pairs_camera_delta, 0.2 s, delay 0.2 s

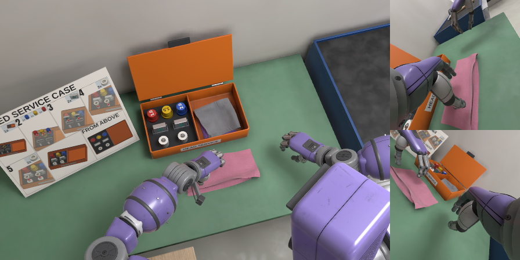R 301 72 1288, -15 23 96, -66 -75 8, 27, tips 15 26 124, 21 68 125, 4 68 125, -13 68 122. L 50 137 1298, 7 36 93, -70 69 -21, 72, tips 15 -3 124, 21 -90 125, 4 -90 125, -12 -90 122. Base. Camera 1300, -3 -41 -91

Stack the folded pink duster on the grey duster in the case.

R: position x=+0 y=+0 z=+0 rotation rx=+0.0 ry=+0.0 rz=+0.1 grip=-1 thumb thumb_x=+1 thumb_y=+0 thumb_z=+0 index index_x=+0 index_y=+0 index_z=+0 middle middle_x=+0 middle_y=+0 middle_z=+0 ring ring_x=+0 ring_y=+0 ring_z=+0 | L: position x=+17 y=-6 z=+8 rotation rx=-1.2 ry=+5.0 rz=+14.7 grip=-1 thumb thumb_x=+0 thumb_y=+0 thumb_z=+0 index index_x=+0 index_y=+0 index_z=+0 middle middle_x=+0 middle_y=+0 middle_z=+0 ring ring_x=+0 ring_y=+0 ring_z=+0 | base forward=+0 left=+0 turn_left=+0.0
